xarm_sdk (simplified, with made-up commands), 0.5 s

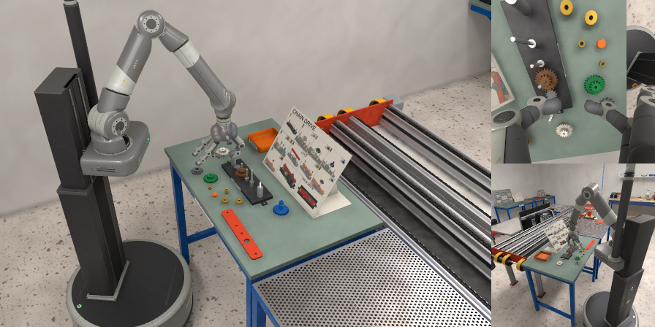R 470 172 120, 0 0 -100, -95 -30 0, 36, tips 0 -31 158, 30 119 162, 0 28 160, -30 124 157. Base. Camera 704 -1501 1352, -7 80 -60, 100 9 0
arm.set_servo_cartesian([469.6, 172.0, 120.1, -180.0, 0.3, -72.3])
arm.set_gripper_position(202)
arm.move_thumb(0.0, -31.0, 157.8)
arm.move_index(30.3, 118.7, 162.2)
arm.move_middle(0.0, 28.5, 160.1)
arm.move_ring(-30.3, 124.5, 156.9)
base.move(0.0, 0.0, 0.0)

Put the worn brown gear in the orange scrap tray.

arm.set_servo_cartesian([540.1, 185.6, 74.4, -180.0, 0.2, -72.3])
arm.set_gripper_position(204)
arm.move_thumb(0.0, -30.9, 157.8)
arm.move_index(30.3, 124.7, 157.2)
arm.move_middle(0.0, 28.5, 160.0)
arm.move_ring(-30.3, 124.7, 156.6)
